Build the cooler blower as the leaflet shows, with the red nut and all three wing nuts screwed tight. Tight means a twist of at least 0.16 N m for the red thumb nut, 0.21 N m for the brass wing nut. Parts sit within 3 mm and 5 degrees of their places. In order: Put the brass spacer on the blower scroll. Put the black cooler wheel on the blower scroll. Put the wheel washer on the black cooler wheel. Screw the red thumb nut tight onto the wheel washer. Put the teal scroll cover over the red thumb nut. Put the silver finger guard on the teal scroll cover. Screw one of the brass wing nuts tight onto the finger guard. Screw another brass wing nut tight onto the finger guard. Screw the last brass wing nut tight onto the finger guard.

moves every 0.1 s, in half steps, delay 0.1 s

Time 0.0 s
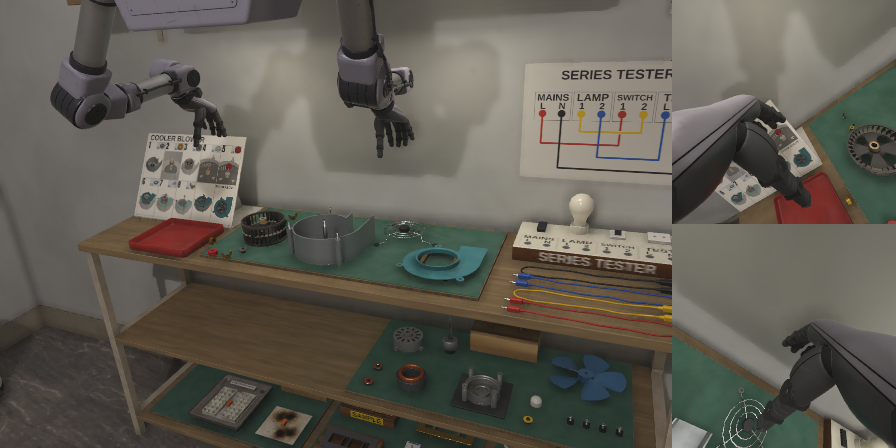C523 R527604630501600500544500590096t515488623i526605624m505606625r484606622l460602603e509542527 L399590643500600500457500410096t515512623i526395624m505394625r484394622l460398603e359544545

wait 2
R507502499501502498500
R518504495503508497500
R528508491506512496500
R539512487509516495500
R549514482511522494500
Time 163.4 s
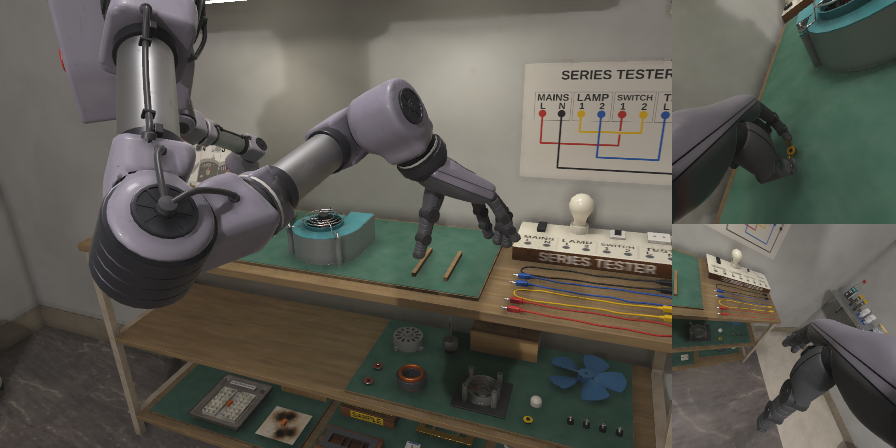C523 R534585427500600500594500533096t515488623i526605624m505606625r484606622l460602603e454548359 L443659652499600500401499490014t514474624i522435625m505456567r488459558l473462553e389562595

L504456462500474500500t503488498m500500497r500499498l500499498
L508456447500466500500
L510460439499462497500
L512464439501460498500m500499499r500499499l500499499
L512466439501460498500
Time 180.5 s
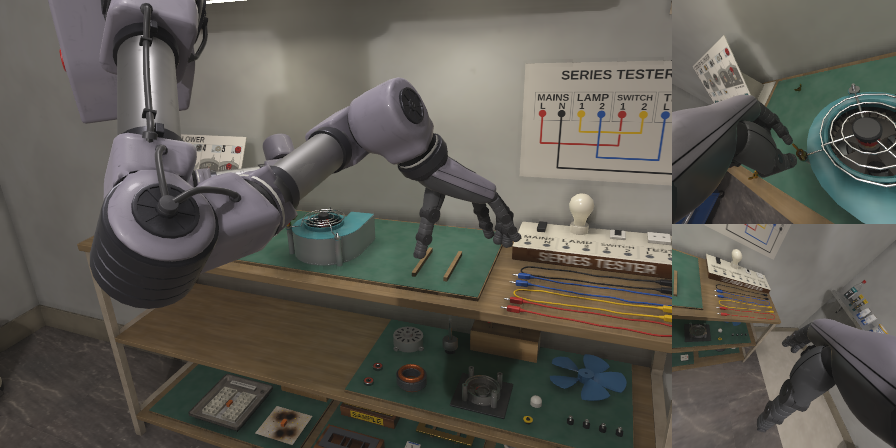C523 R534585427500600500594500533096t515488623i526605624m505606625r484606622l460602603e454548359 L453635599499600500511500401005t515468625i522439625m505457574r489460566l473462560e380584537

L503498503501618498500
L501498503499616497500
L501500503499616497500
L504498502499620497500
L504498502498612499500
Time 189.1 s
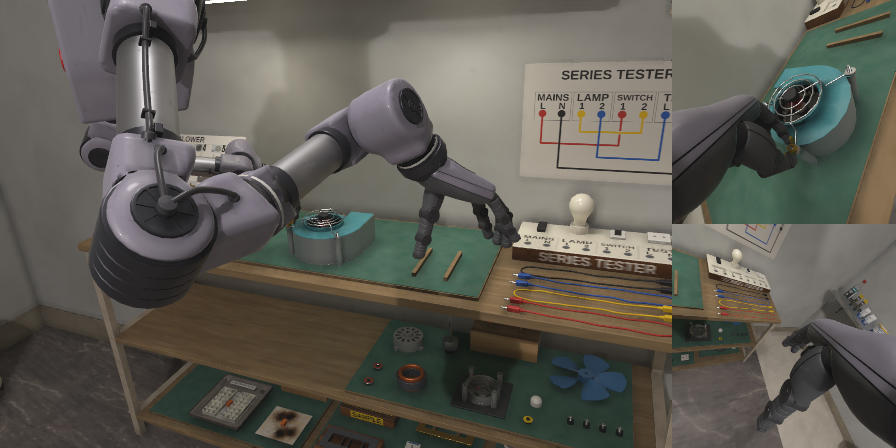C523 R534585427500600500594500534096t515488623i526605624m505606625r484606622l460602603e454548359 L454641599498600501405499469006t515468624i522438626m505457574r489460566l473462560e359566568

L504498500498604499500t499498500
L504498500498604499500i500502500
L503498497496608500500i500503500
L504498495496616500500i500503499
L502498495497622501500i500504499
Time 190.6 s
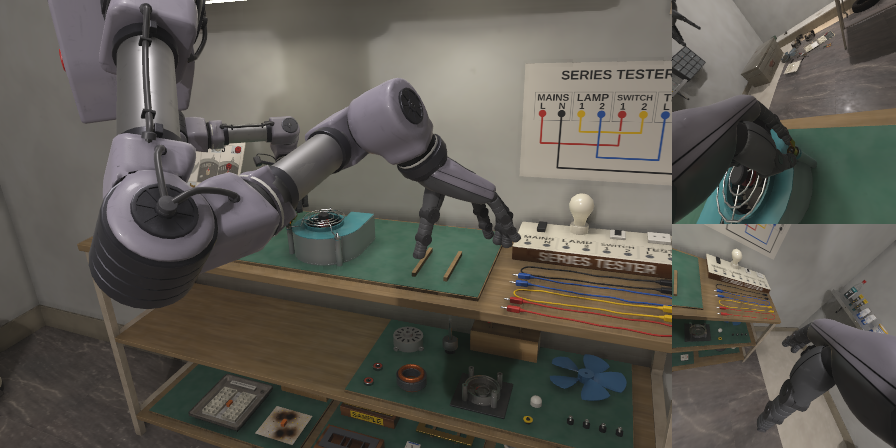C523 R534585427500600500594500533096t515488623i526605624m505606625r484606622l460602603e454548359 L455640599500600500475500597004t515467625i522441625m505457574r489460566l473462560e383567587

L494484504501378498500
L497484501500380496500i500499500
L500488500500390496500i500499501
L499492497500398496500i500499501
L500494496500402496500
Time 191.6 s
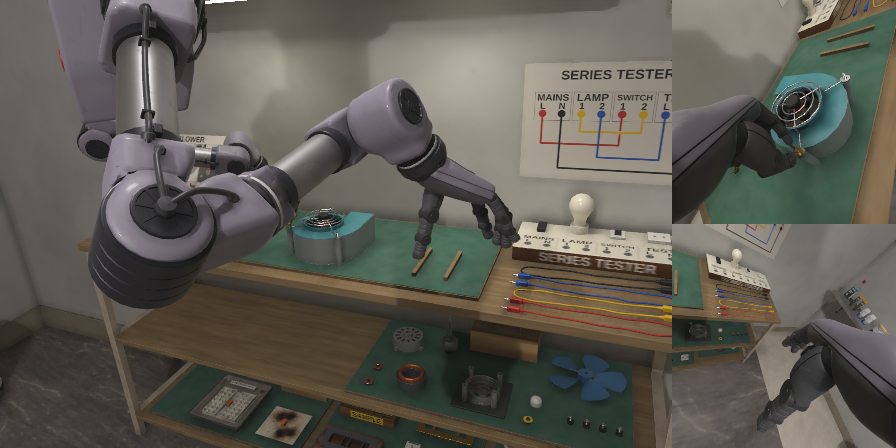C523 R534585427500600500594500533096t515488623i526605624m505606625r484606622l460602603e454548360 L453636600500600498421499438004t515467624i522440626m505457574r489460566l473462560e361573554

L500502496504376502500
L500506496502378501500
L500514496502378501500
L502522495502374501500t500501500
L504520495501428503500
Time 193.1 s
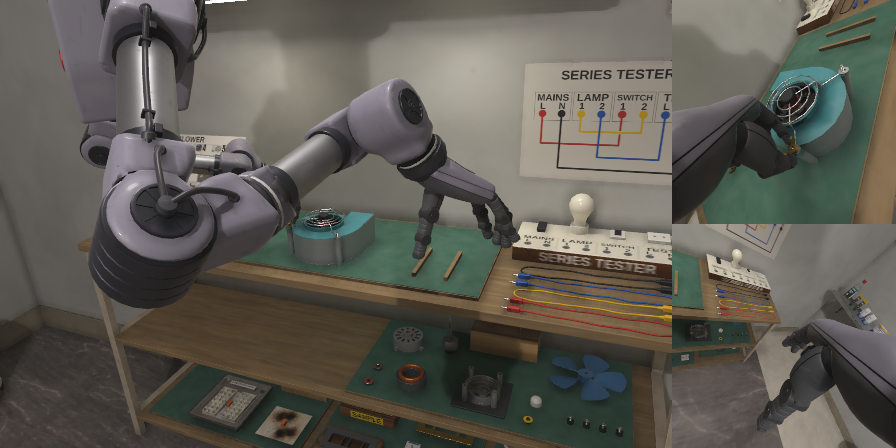C523 R534585427500600500594500534096t515488623i526605624m505606625r484606622l460602603e454548359 L454641600499600501403499475006t515468624i522439626m505457574r489460566l473462560e359565569

L504498500498604499500
L503498497498602499500
L503498497497608501500i500502499
L504498495496616500500
L502496495496624500500i500503499
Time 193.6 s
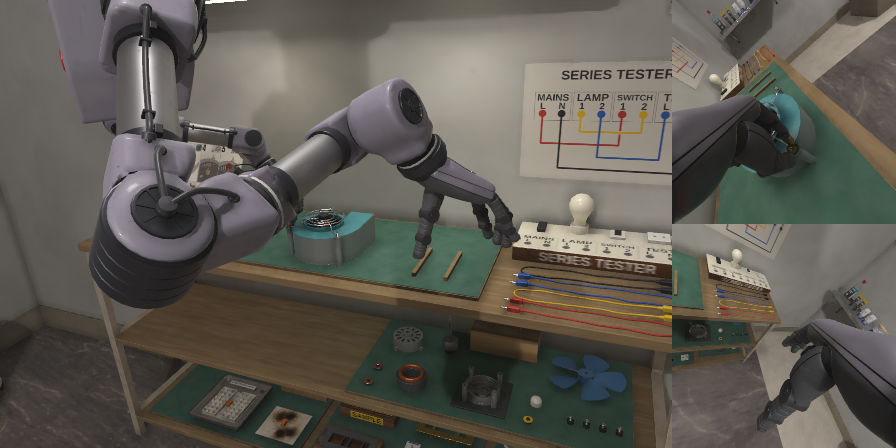C523 R534585427500600500594500533096t515488623i526605624m505606625r484606622l460602603e454548360 L455641600499600502423498564005t514467624i522438626m505457574r489460566l473462560e372562587

L501496494497620501500t500500499
L500492496497554501500t501500500
L500488500497460501500t501501500i500503499
L493484506499398502500i500501500
L496484505500380500500i500499501
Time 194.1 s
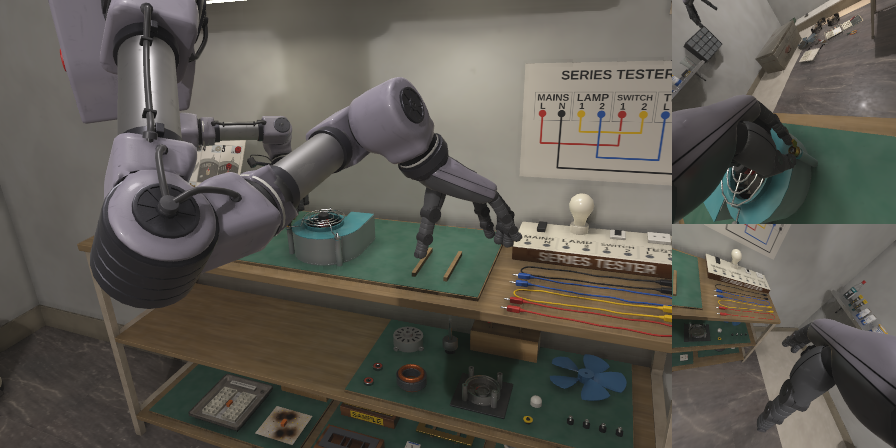C523 R534585427500600500594500534096t515488623i526605624m505606625r484606622l460602603e454548359 L455639599500600501451499587004t515468624i522440625m505457574r489460566l473462560e375562589

L498486499498382499500
L499488497499392497500
L501492498500398496500
L499496497502402496500
L499498497502398496500
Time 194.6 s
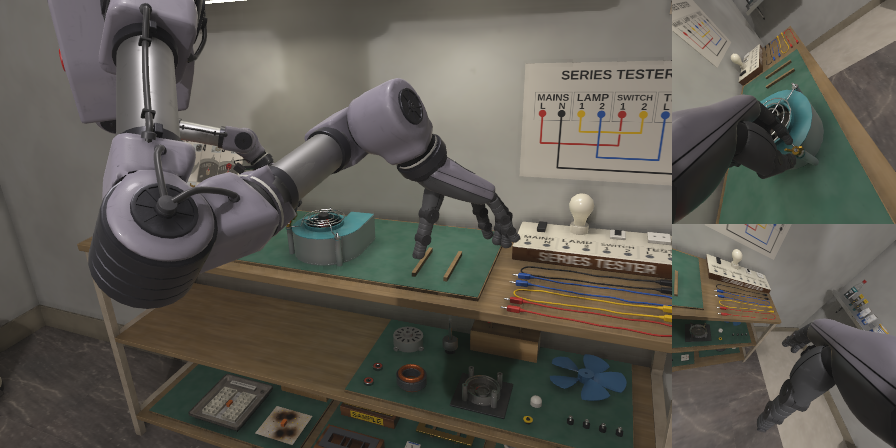C523 R534585427500600500594500533096t515488623i526605624m505606625r484606622l460602603e454548359 L454637600499600499400499507005t515468624i522439626m505457574r489460566l473462560e358559578

L499500497503390499500
L499500497503384499500
L499500497503378499500
L497500497503376499500
L500504496502374501500
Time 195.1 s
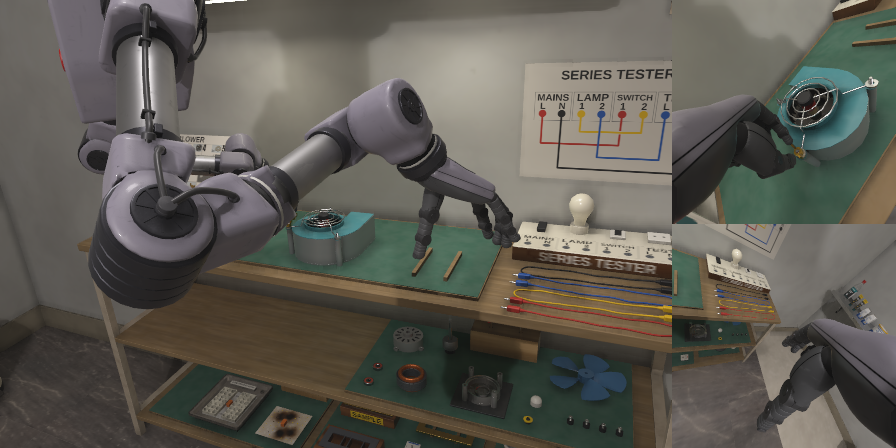C523 R534585427500600500594500533096t515488623i526605624m505606625r484606622l460602603e454548360 L453637599500600499442499419005t515468624i522439626m505457574r489460566l473462560e366577546

L502508495502376501500
L502516495501374503500
L502522495501382503500
L503518497501458503500
L499510502501548503500
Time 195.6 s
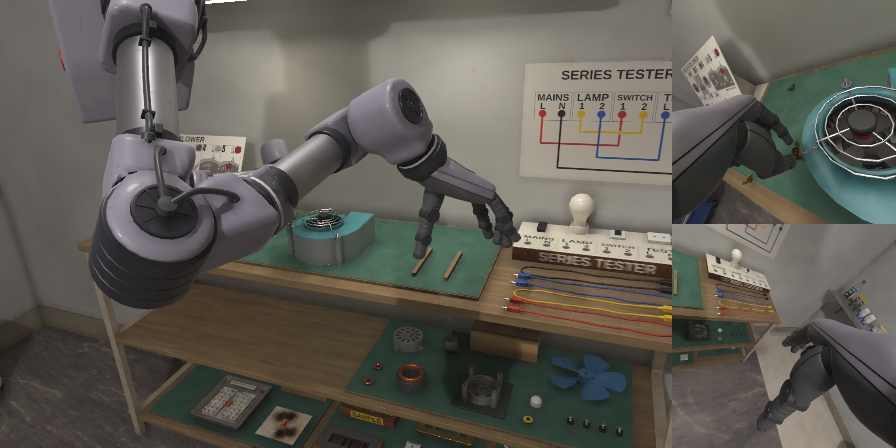C523 R534585427500600500594500533096t515488623i526605624m505606625r484606622l460602603e454548360 L453640598501600499541499409006t515468624i522440626m505457574r489460566l473462560e391586536

L494504504501606503500
L497500503502622501500
L501500503500624500500
L500500504500626500500
L500498504499624497500
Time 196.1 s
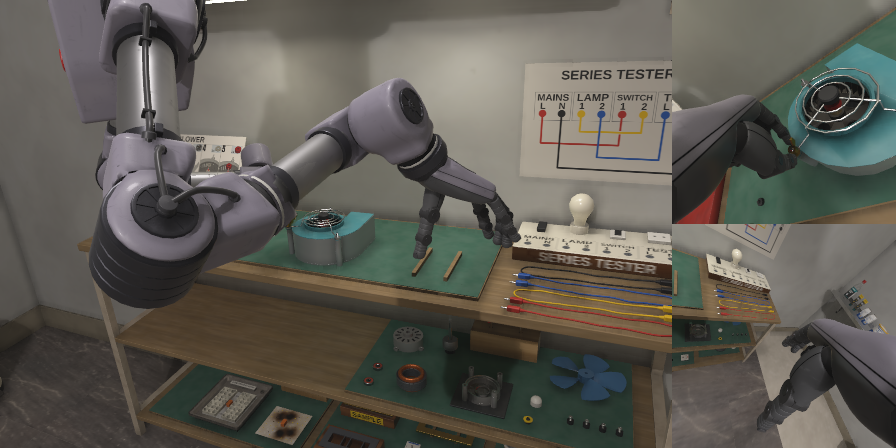C523 R534585427500600500594500534096t515488623i526605624m505606625r484606622l460602603e454548359 L453641599499600500450499413006t516468624i522439626m505457574r489460566l473462560e366577546

L503498503499624497500t498499500
L504498502499618497500
L504498502499608497500t498498500i500501499
L504498500498602499500
L504498500498604499500i500502499
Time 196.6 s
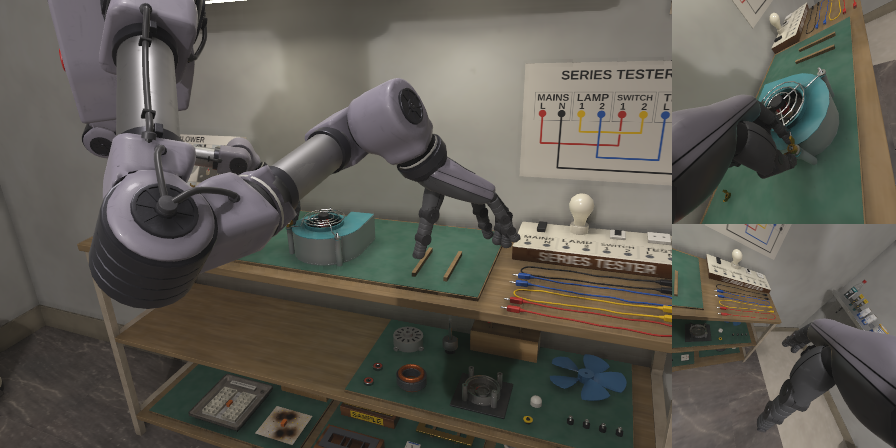C523 R534585427500600500594500533096t515488623i526605624m505606625r484606622l460602603e454548359 L454641600499600501400499498006t515468625i522438626m505457574r489460566l473462560e360562576

L505498498498606499500i500503499
L503498497497612501500
L504498495496620500500t500499499
L502498495496624500500i500504499
L501496494497608501500t501500499
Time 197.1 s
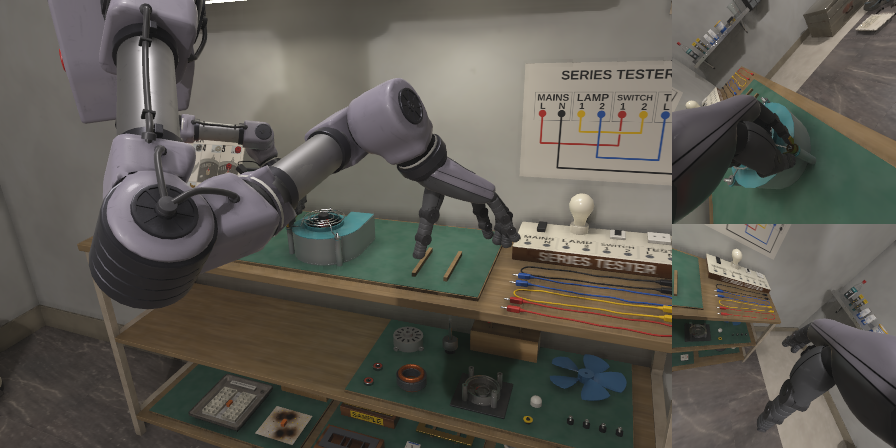C523 R534585427500600500594500533096t515488623i526605624m505606625r484606622l460602603e454548360 L455641599500600501444499583005t514467624i522438626m505457574r489460566l473462560e379565587

L500490496497528501500t501501500
L497486501499438502500
L493484506499390502500i500500501
L497484503498380499500i500499501
L500486500499386497500
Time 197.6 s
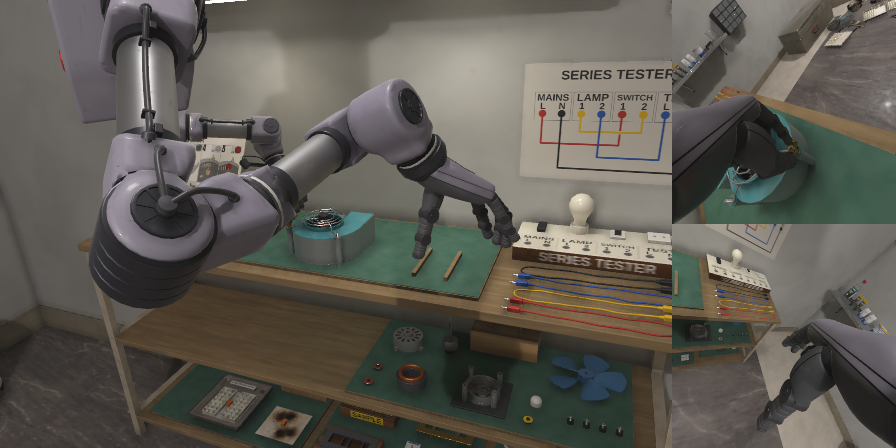C523 R534585427500600500594500534096t515488623i526605624m505606625r484606622l460602603e454548359 L454638600499600501428498569005t515468624i522440626m505457574r489460566l473462560e368558589

L499490497499396497500i500499500
L499494497500398496500
L501496498502400496500
L499498497501398498500
L499500497501388498500
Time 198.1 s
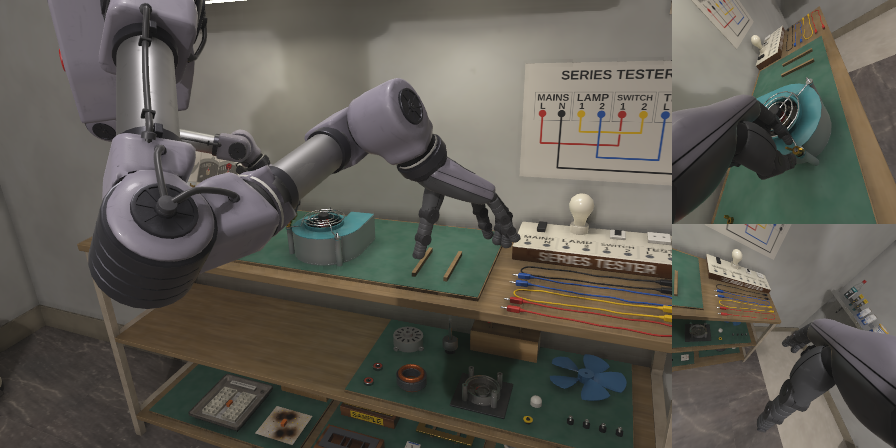C523 R534585427500600500594500533096t515488623i526605624m505606625r484606622l460602603e454548359 L454637600499600499401499483005t515468624i522439626m505457574r489460566l473462560e357564570

L499500497503380499500
L500500496504376500500
L502500496502374501500
L502504496502374501500
L502510496502376501500
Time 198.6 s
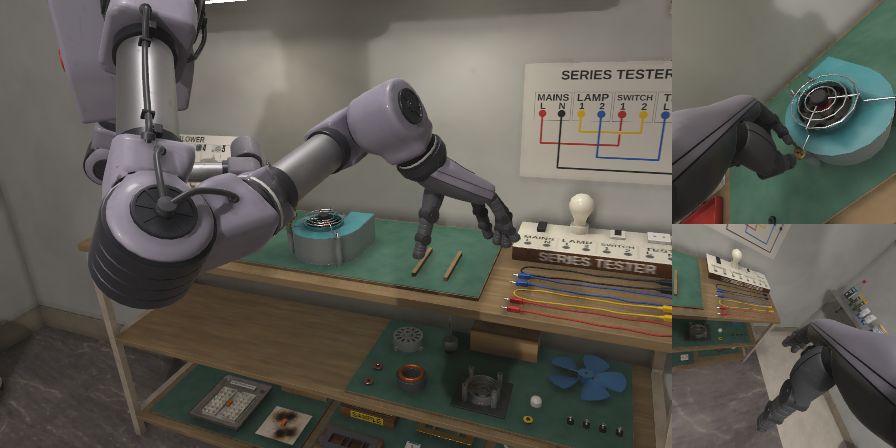C523 R534585427500600500594500533096t515488623i526605624m505606625r484606622l460602603e454548360 L453637599500600498467499405005t515468624i522439626m505457574r489460566l473462560e373581540

L501520494502376501500
L502522495501386503500
L502516496501430503500
hold
L498500499501496503500
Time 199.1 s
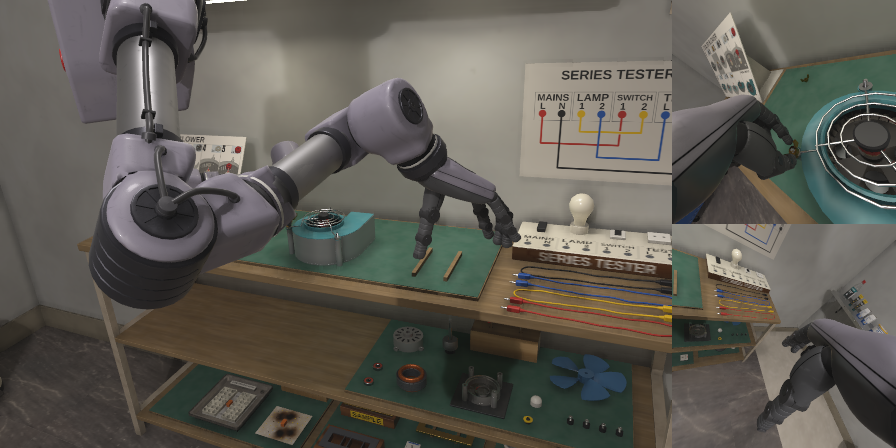C523 R534585427500600500594500533096t515488623i526605624m505606625r484606622l460602603e454548360 L453641598501600500550499413005t515468624i522439626m505457574r489460566l473462560e394587536

hold
hold
L499502502500548500500
L500502504500598500500
L495500502499622502500
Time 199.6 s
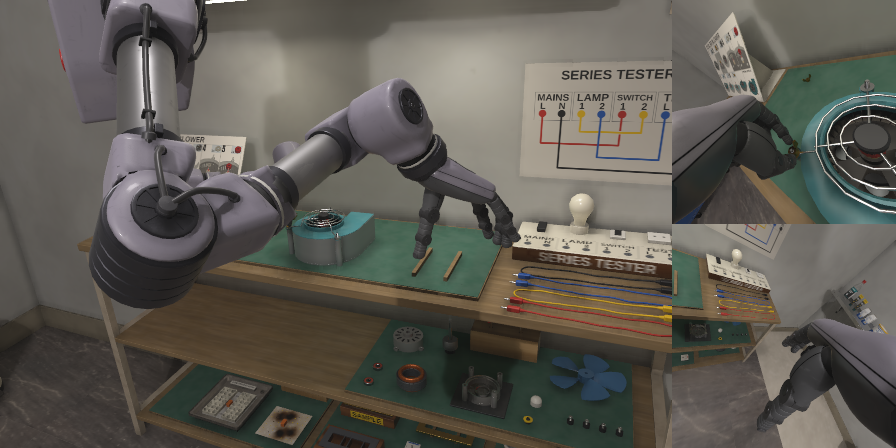C523 R534585427500600500594500533096t515488623i526605624m505606625r484606622l460602603e454548359 L453641599500600500530500405005t515468624i522439626m505457574r489460566l473462560e386585536

L498498504500622500500
L500500504501624498500
L500498504499622497500t498499500
L501498503499624497500
L503498503499620497500t498499500
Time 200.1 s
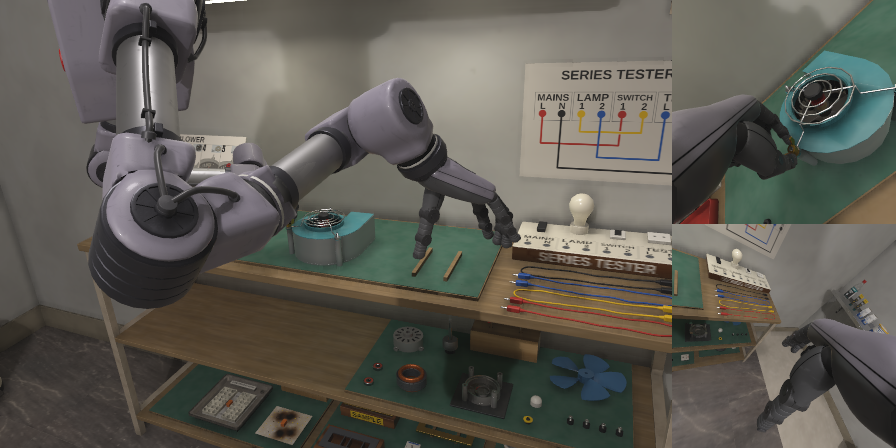C523 R534585427500600500594500534096t515488623i526605624m505606625r484606622l460602603e454548359 L453641599499600500429499430006t516468624i522439626m505457574r489460566l473462560e362574553

L503498503499614497500
L504498502498606499500t498499500
L503498499498604499500i500502499
L503498499498602499500
L503498499498606499500
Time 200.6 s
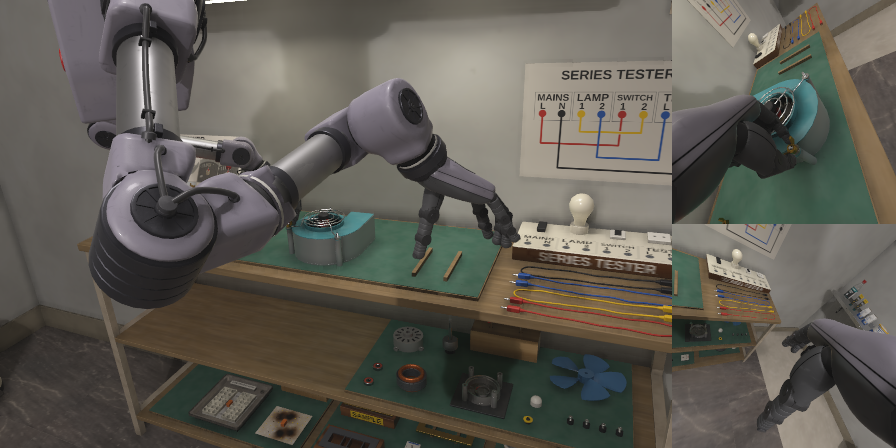C523 R534585427500600500594500533096t515488623i526605624m505606625r484606622l460602603e454548359 L454641600499600501402499521006t514468624i522438626m505457574r489460566l473462560e363560582

L503498497497612501500t500499500
L504498495497620501500i500503499
L502498495496622500500t501500500i500504499
L501496494496596500500
L499490497497508501500
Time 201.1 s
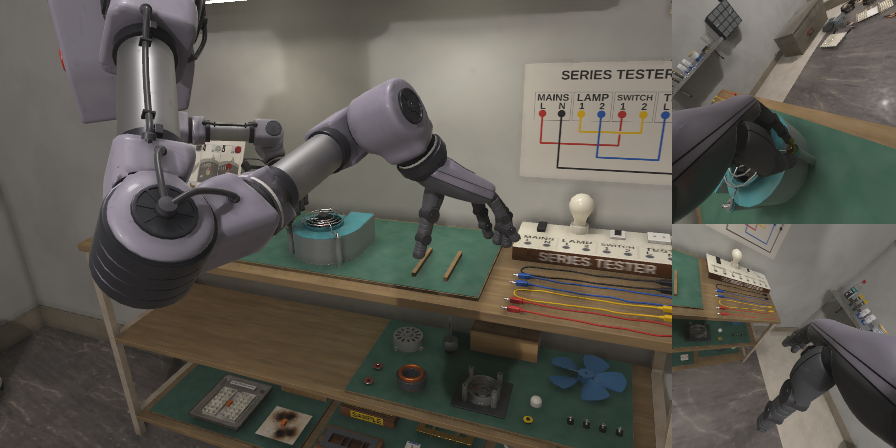C523 R534585427500600500594500533096t515488623i526605624m505606625r484606622l460602603e454548360 L455641599501600501466500594005t514468625i522439625m505457574r489460566l473462560e384568586

L497484503498424504500
L493482506499384502500i500500501
L497484503500380500500i500499501
L498488499499386497500
L499490497500396496500i500499500
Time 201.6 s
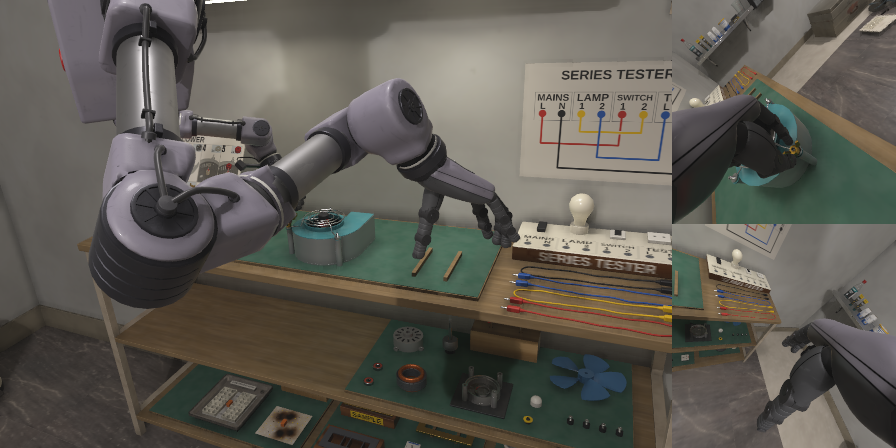C523 R534585427500600500594500534096t515488623i526605624m505606625r484606622l460602603e454548359 L454638600498600501413498549005t515468625i522440626m505457574r489460566l473462560e364556588

L499494497500402496500
L499496497501400498500
L499500497501394498500
L499500497503386499500
L499500497503380499500
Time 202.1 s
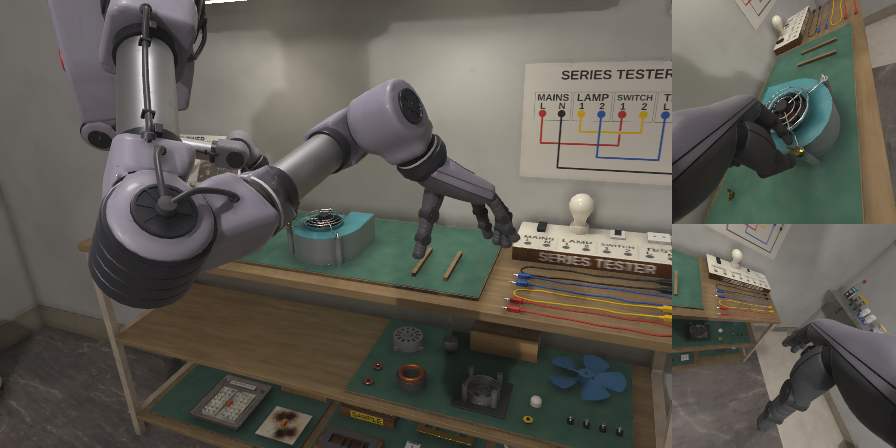C523 R534585427500600500594500533096t515488623i526605624m505606625r484606622l460602603e454548359 L453637600499600499408499460005t515468625i522439626m505457574r489460566l473462560e358568562

L499500497503378499500
L499502497502376501500
L500506496502372501500
L502512495504376502500
L502520495501378503500
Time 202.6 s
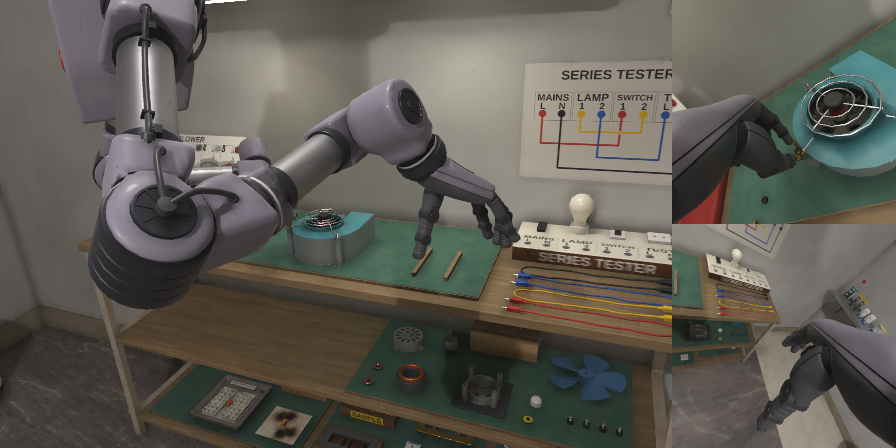C523 R534585427500600500594500533096t515488623i526605624m505606625r484606622l460602603e454548360 L453638599501600499494499400005t515468625i522439626m505457574r489460566l473462560e380584537

L502520496501412503500
L502518501501502503500t502500500
L497508503501582503500
L494502504501618503500
L498500504502624501500
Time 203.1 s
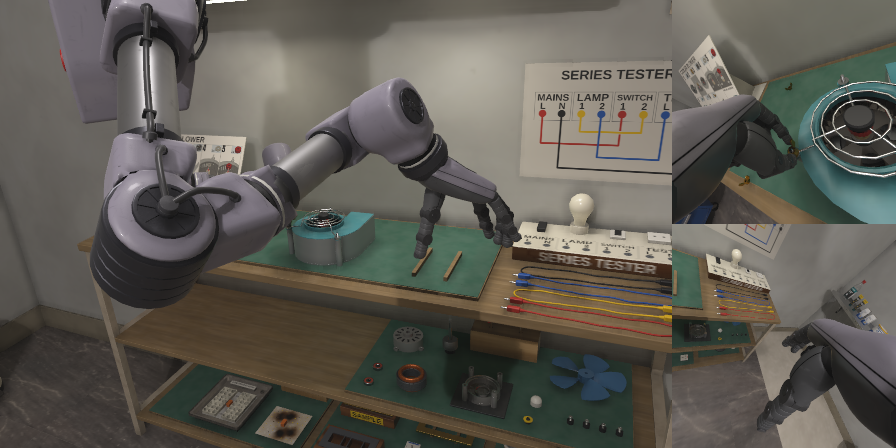C523 R534585427500600500594500533096t515488623i526605624m505606625r484606622l460602603e454548359 L453641599500600499503499400006t516468624i522439626m505457574r489460566l473462560e379583537

L500498504501624498500
L501498503499626497500t498499500
L501498503499626497500
L503498503499622497500
L504498502499610497500t498499500
